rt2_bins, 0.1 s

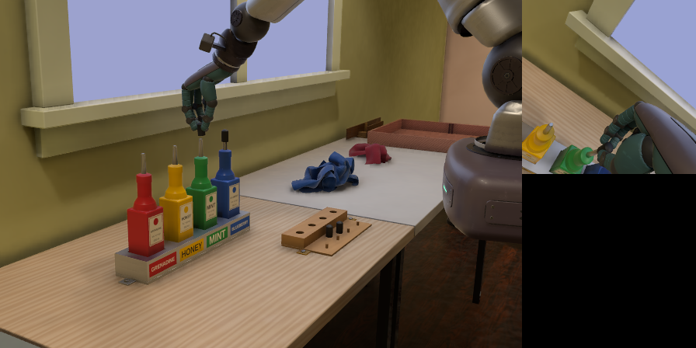R 640 -271 266, 0 0 -100, 96 -29 0, 8, tips 16 35 124, 21 58 125, 4 59 125, -13 53 122, -27 54 109. Base. Camera 190 869 458, 26 -94 -24, -96 -27 1

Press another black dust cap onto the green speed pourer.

0 128 128 126 128 128 128 255 128 128 128 128 128 128 128 128 128 128 128 128 128 128 128 128 128 128
